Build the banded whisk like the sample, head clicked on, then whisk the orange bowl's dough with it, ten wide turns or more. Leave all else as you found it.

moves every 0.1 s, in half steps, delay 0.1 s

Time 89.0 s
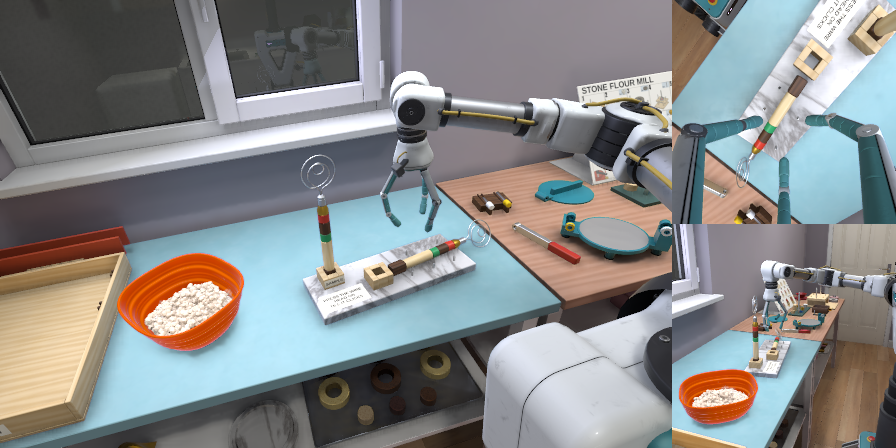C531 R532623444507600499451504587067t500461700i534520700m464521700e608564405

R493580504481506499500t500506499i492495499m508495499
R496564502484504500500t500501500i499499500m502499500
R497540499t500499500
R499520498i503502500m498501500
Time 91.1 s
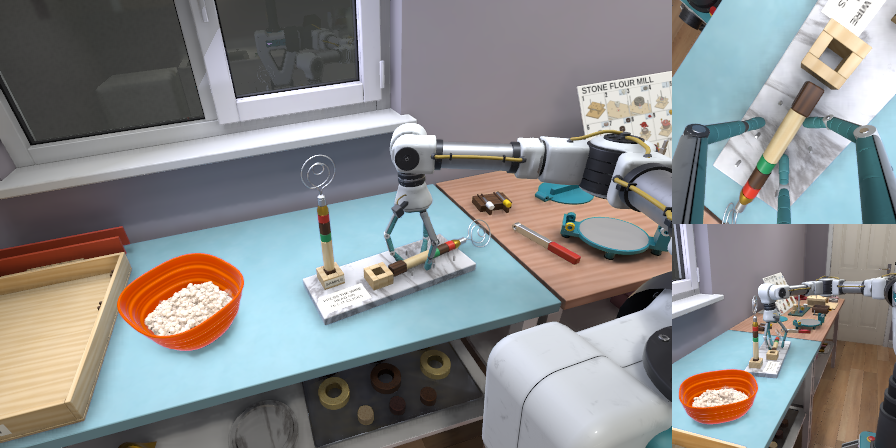C531 R533647440507599489454513588060t500464699i531519699m468519699e609575405

Rt500519496i499499500
Rt500518495i499498501
Rt500515497i498497502
Rt500513498i498496502m501499500
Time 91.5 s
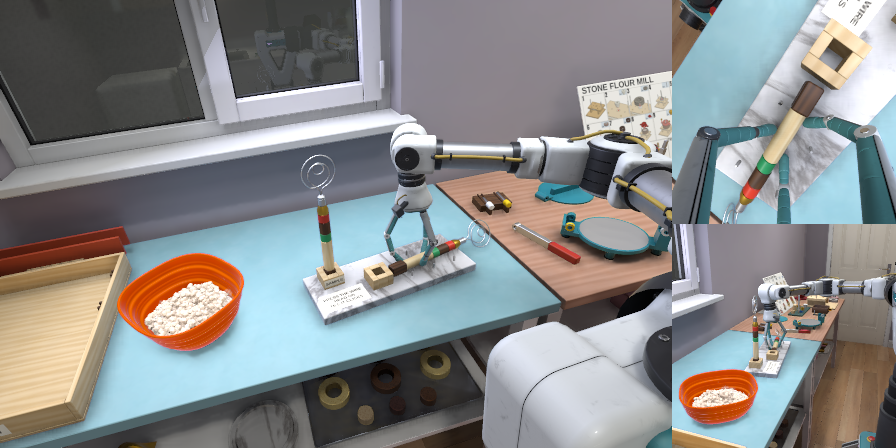C531 R533647440507599489454513588045t500486696i531519700m468520699e609575405

Rt500514497m502497500
Ri499494500m503493500
Rt500513496i499493499m503489500
Rt500512496i499492497m504485499
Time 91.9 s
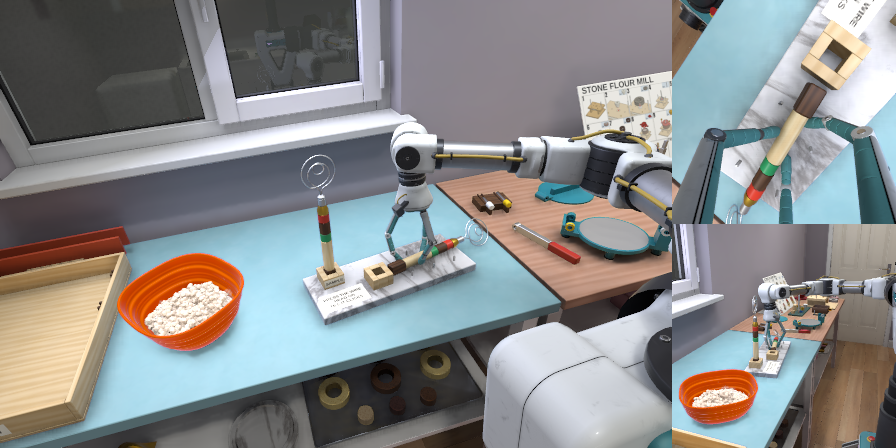C531 R533646440507599489454512588044t500488697i531519701m469522700e610575405

Ri500492497m504482498
hold
hold
Ri500498501m501498499
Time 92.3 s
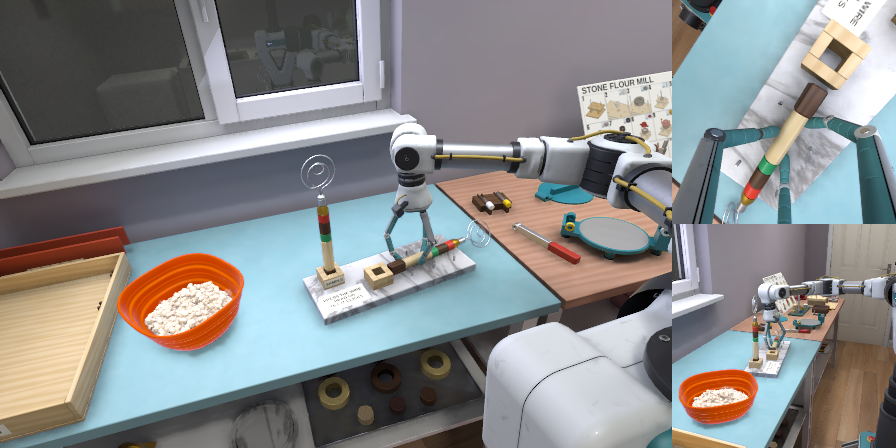C531 R533647440507599490454513588044t500487697i531519699m469519700e609575405

Ri499497501m501498498
R499494498i499495502m501496498
R500462500i499492502m502492498
R496422502501500502500i499490501m503487498
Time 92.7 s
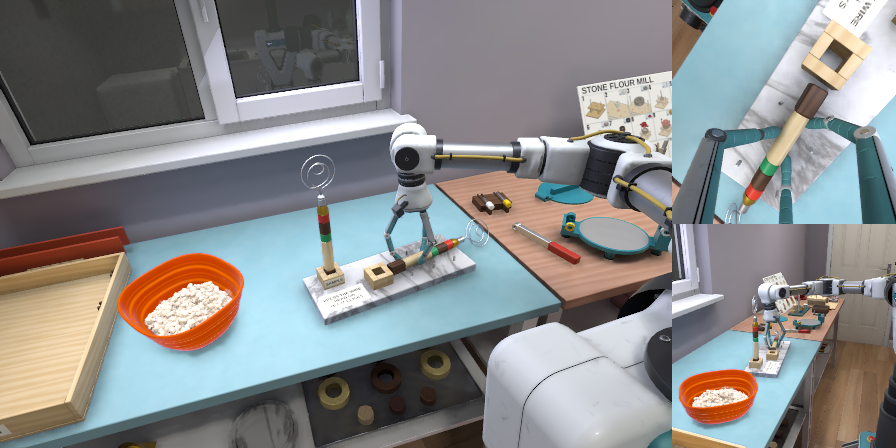C531 R533646440507599489454513588045t500489697i531520700m468522699e609574405

R475384514500504509500i499487498m503483498
R447366529500508521500
R413378550500514532500e455456509
R387400565498518542500e442472507
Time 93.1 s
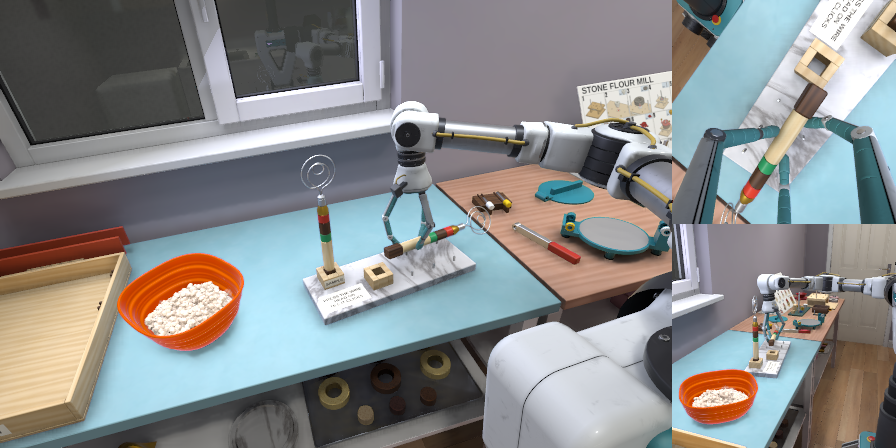C531 R528630443500599489455510589044t500486698i530518700m468518699e606568405

R370418567498520549500e435486506
R358426562499522553500e434498505
R353430549500522555500e440502503
R350428535500522555500e446506502
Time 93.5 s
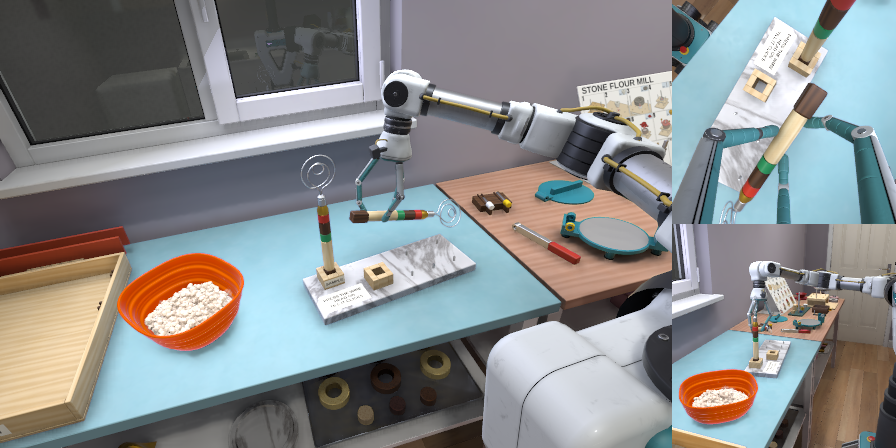C531 R506617453474596488463501593044t500486698i530518700m468518699e596566406

R349424520499522553500e452510499
R348422506499522553500e454514500
R346420494499522551500e458516498
R345420485499520551500e460518497
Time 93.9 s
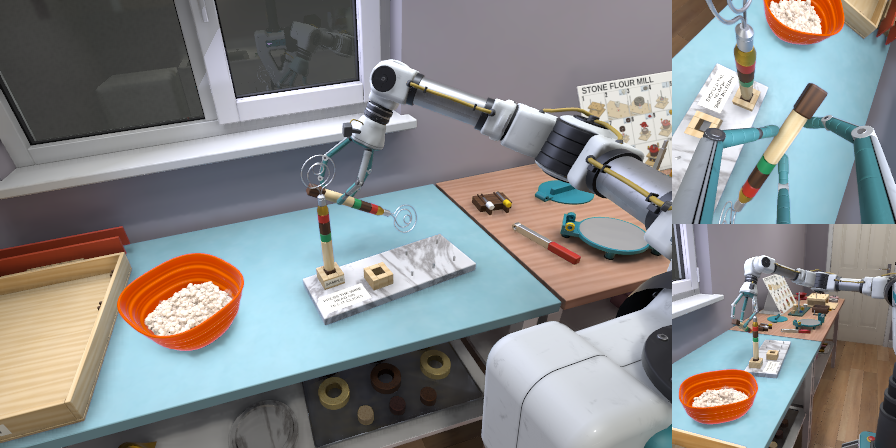C531 R481605456447584492475494597044t500486698i530518700m468517699e589567406

R348418477499520551500e461522496
R350418469499520551500e461528496
R351418457499520551500e463532495
R354420446500520550500
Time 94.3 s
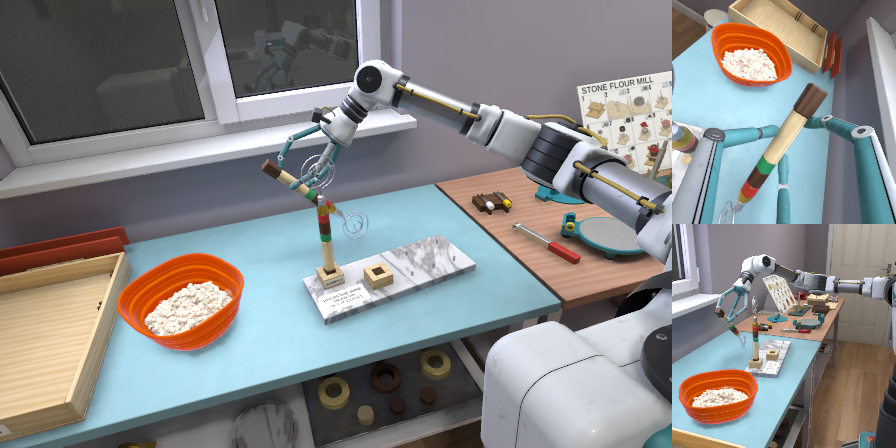C531 R455592453426567497488491599044t500486698i530518700m468517699e582570405

R357422431499520551500
R362422416499520551500
R370426398498520549500
R381430383499520548500
